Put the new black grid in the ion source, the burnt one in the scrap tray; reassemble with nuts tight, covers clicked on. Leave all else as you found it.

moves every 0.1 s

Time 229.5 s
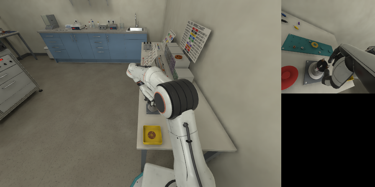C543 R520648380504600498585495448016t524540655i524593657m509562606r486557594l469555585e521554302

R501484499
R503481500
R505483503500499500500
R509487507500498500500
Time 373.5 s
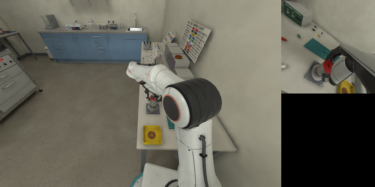C543 R522642385501600499600499497052t521529677i533602678m509602678r485561579l469559572e525546290

R501502498
R500502498
R500503499
R500504499
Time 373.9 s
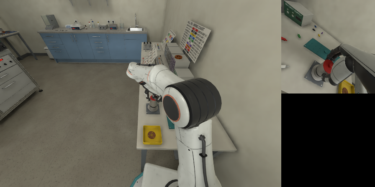C543 R522643386501600499600499497052t521529677i534603678m508602678r485561579l469559572e525546290

R500505498
R500506498
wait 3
R500505498499500500500t501513498i499493499m500494499
R500504498t500499500i500499500m500499500
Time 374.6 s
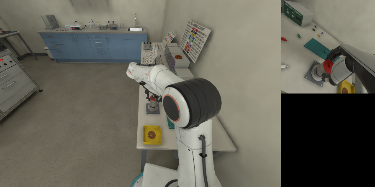C543 R522643386501600499600499497052t521529677i534603678m508602678r485561579l469559572e525546291

R500503498i500501500m500501500
R500502498t500498500i500501500m500501500
Rt500498500i500502500m500502500
R500499499t500497500i500502500m500502500
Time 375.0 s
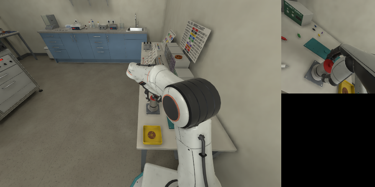C543 R522643385501600498600499497057t521527677i534605678m508605678r485561579l469559572e525546291

R501492499t500493500i500509500m500509500r500498505l501498504
R501484499t500488500i500515500m500516500l500498504
R501478499t500490500i500511500m500512500r500497510l501497508
R501475499i500504500m500505500r500499506l500499505
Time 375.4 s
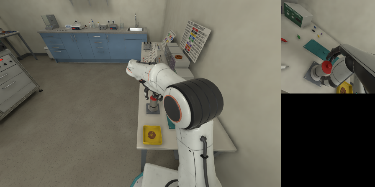C543 R522638385501600499600499497081t521516677i534619678m509619678r486559585l469557577e525545289

R500474498r500500505l501500504
R498474498r500500503l501500502
R492474499r500500503l501500502
R486473500r500500503l500500502
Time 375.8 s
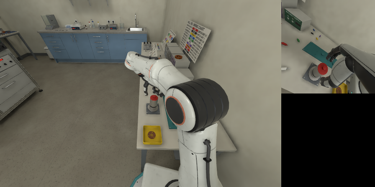C543 R520626385501600499600499497083t521514677i534618678m509619678r486558591l469556582e525544287

R478471500501500500500r500499502l500500502
R474470499r500499502
R477474499l501499501
R483481499500499501500
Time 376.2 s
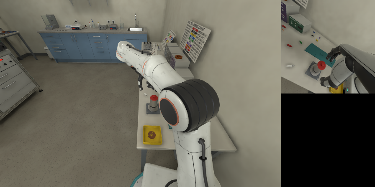C543 R510614386501600500600499497083t521514677i534618678m509618678r486557594l469556584e522545289

R491490499
R497497499500500501500
hold
hold
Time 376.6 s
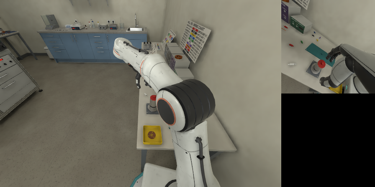C543 R507612386500600500600500497083t521514677i534618678m509618678r486557594l470555584e521546289

hold
hold
hold
hold
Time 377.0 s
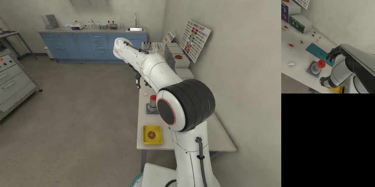C543 R507612386500600500600500497083t521514677i534618678m509618678r486557594l470555584e521546289

hold
hold
hold
hold
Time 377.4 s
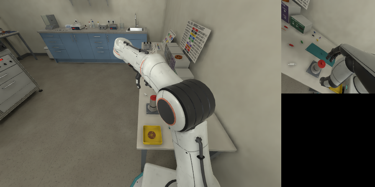C543 R507612386500600500600500497083t521514677i534618678m509618678r486557594l470555584e521546289

done
